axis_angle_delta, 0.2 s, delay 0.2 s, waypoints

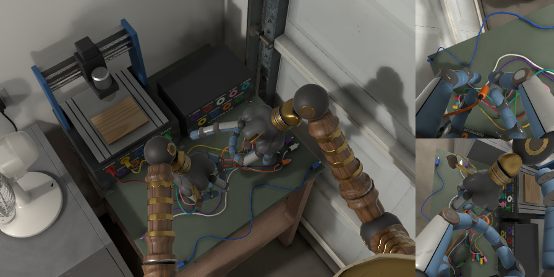R 665 -230 1136, 38 50 -77, 81 -59 2, 0, tips 0 -6 163, 116 0 177, 0 9 164, -127 0 172. L 676 -189 930, -26 -44 -86, -48 83 -28, 32, tips 0 22 179, 22 0 179, 0 -30 179, -26 1 179. Base. Camera 157 167 2301, 42 -27 -87, -58 -81 -3

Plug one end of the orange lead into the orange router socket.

right position: 0.0 0.0 0.0; rotation: 0.72 -0.22 0.66 0.2; thumb: 0.0 0.7 -0.6; index: 0.0 0.0 0.0; middle: 0.0 -1.3 -1.0; ring: -0.3 0.0 -0.2
left position: 0.3 -0.2 0.4; rotation: 0.92 -0.37 -0.10 5.1; gripper: 2.0; thumb: 0.0 -0.6 0.0; index: -0.5 0.0 0.0; middle: 0.0 0.8 0.0; ring: 0.7 -0.1 0.0
base: 0.0 0.0 0.0
